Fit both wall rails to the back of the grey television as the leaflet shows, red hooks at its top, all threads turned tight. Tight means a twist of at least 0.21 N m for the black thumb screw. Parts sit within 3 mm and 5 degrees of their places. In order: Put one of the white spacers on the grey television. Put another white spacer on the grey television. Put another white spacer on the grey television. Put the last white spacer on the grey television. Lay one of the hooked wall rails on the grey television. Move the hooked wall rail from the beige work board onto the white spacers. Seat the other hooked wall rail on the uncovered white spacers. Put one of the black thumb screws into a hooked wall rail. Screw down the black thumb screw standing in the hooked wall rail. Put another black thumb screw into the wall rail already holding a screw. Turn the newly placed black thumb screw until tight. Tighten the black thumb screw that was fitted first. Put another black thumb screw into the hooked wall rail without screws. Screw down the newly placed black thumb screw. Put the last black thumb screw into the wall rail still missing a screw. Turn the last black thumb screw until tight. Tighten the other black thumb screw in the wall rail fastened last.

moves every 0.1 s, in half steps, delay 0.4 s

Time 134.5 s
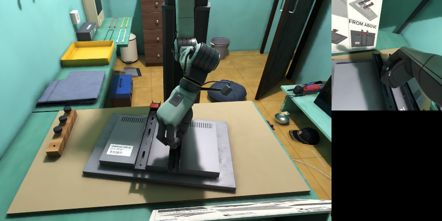C540 R509625362501600500419500441018t518537648i531574650m507574648r487552567e523594467

hold
Rm500497499
Rt505513497
Rt504511497i499495499
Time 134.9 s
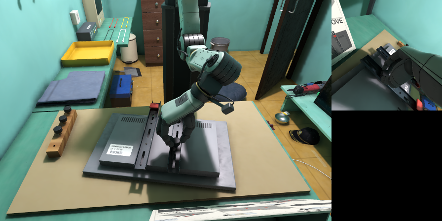C540 R509625362500600499400500495018t518537648i531574650m508574649r487552567e528586453

R499498499501494499500t501504499i499498500m500499500
R499498499500484500500t499500500i500500499m500501500
R499500499500458500500t500499500i500500499
R500500500500432500500i500501500m500501500
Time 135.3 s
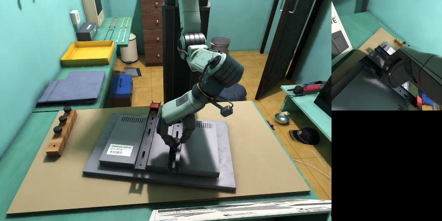C540 R509625362500600499400500499018t519537648i531575649m508574649r487552567e528584450

R499500501500422500500t500499500i500502501m500501500
R497500503500422500500t500498500i500503501m500503500
R499502501500424500500t499497500i500503500m500503500
R499502501500426500500m500501500
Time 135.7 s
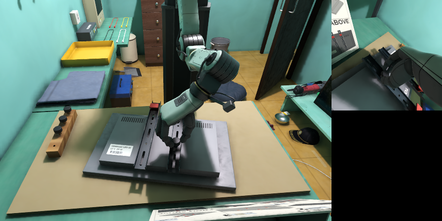C540 R509624361500600500403500475022t519535649i531575649m508576649r487552567e528587454

R499502501499428499500t500499500m500501500r500498504
R499500501499430499500i500501500r500499506
R499500501500432500500t501500500i500501500m500502501r500499506
R500502500501432499500i500501500r500499507
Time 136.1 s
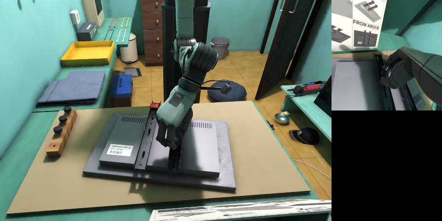C540 R509624362500600501433500425027t518532649i531578650m508579649r487552567e523594467

R500502500500432497500
R500502500500432497500r500499504
R499502501501430499500r500499502
R497500500501430499500t500501500m500499500
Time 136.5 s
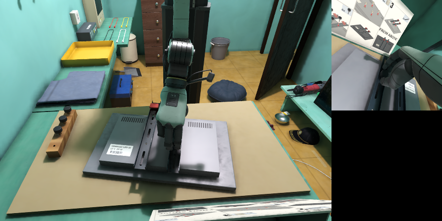C540 R509624362499600500481500402029t519532649i531580650m508580650r487550574e518597473

R499500499500428497500t500505500i500496500m500495500
R500500500501424499500
R500500500501430499500t500505500i500496500m500495500
R499498499501452499500t501503499i499500500m500499499
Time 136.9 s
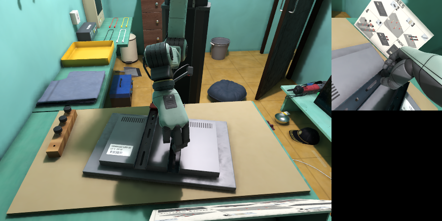C540 R509625362499600500533500406029t519532649i531580650m508581650r487549579e512595469

R500498500501476499500t501511497i499496499m500496498r500500498
R501500501501506499500t502519494i499492498m500493497r500500496
R501500501501532499500t501518494i499491497
R501500501500554500500t502519494i499490497m499492497r500500496
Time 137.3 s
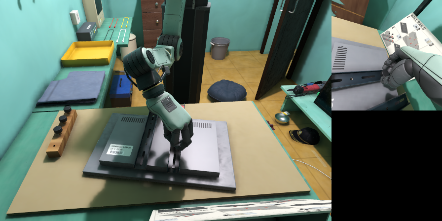C540 R509625362500600499576500435021t519536649i531577650m508575650r487548579e506589459

R503500500500570500500t502518495i498491497r500500497
R503498500500574500500t503517495r500500497
R503500500500572500500t503516496i499492498m500494498r500501497
R501500499499570501500t503515496i499493498r500501497
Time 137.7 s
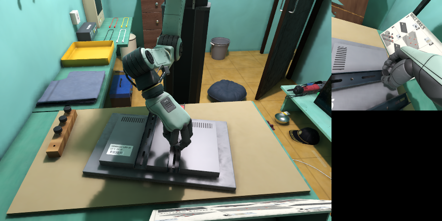C540 R509625362500600500569500427018t519538648i531576650m508574649r487548575e506589459

R501500499500570503500m500495498r500501497
R501500499500570500500t503513496i499494498r500501497
R501500499500570500500t503512497i499495499m500496499
R501500499500570503500r499502499
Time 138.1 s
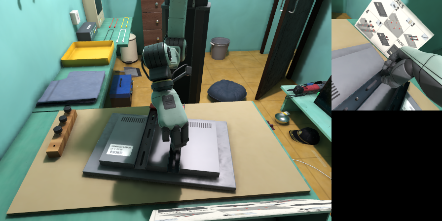C540 R509625362501600500521500402017t518538648i531575649m507573649r487549571e512595469

R501500499500572503500t503511497m500497499
R503500497500572500500
R503500497500574500500t503510498i499496499
R501500499501576501500t503509498m500498499
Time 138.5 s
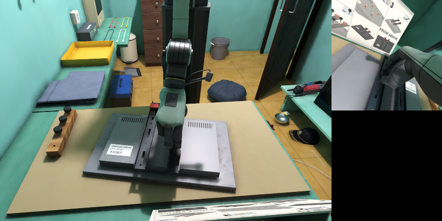C540 R509625362501600500469501405018t518537648i531575650m507573649r487550568e517597473

R500500497501578501500
R501500496501582501500t503508498
R501500496501584501500i499497499
R500500497500564503500t502505499i500498499m500499500
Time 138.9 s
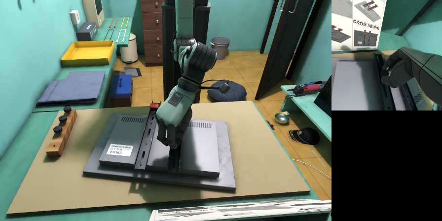C540 R509625362501600500423501436018t518537648i531575650m507574649r486552568e523595468

R500498497500524503500t501500500i500499500
R499498499500482500500t501500500i500501500m500501500
R499500499501444499500t501499500
R500500500500424500500i500501500m500501500
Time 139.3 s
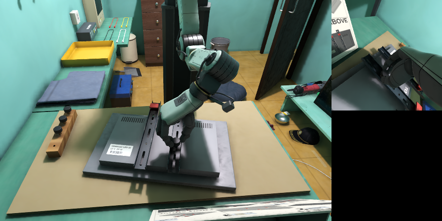C540 R509625362501600500401501490019t518537648i531575650m507574649r486552568e527587454

R499500501499422501500t500499500i500502500m500501500
R499500501500424500500t500496500i500504500m500504500
R499500501500426500500
R499502501499428499500r500499502
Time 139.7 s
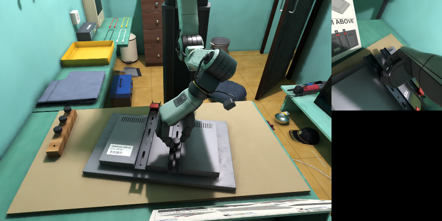C540 R509625362501600501405501468022t519535649i531576650m507575649r486552568e527588456

R499502501499430499500r500498506
R499500501499432499500t501500500m501501500r500499506
R499500499499432499500r500499507
R499502499500432497500r501499506
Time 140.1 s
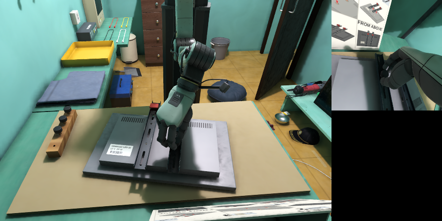C540 R509625362499600501439500421029t518531649i531580650m507579649r486552568e522595468

R497500500500432497500r501498505
R497500500501432499500
R500502500501430499500
R500500500500428497500t500503500i500498500m500498500
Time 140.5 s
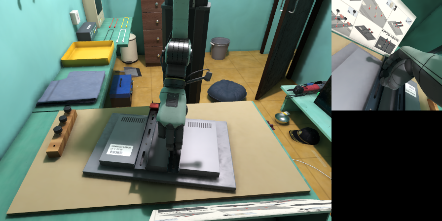C540 R509625362499600500487500401030t519531649i531580650m508580649r486550576e517597473

R500500500501426499500t500506500i500496500m500496500
R499500499501426499500i500496500m500496500
R499500499501440499500t500502500i500499500m500499500
R500498500501464499500t501508498i499498499m500498499r500501499
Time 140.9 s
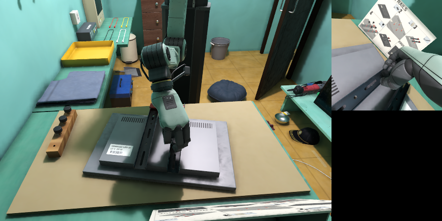C540 R509625362500600500540500408030t519531649i531580650m508580649r487548580e511595468

R500498500501492499500t502516495i499493498m499494498r500500497
R501500501500518500500t502522492i499490497m499491496r500500496
R501500501500544500500t502522493i499490497
R501500501500564500500t502522493i498489497m500492497r500500497
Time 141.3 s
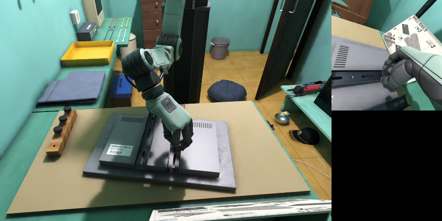C540 R509625361500600499578500437022t520535649i531577650m508577649r487548580e505588458

R503498500500574500500r500500497
R503498500500574500500t503520493m500493497r500500497
R501500499500572500500t503519494i498491497m500493497r500501497
R501500499500570500500t504517495m500494498r500501497
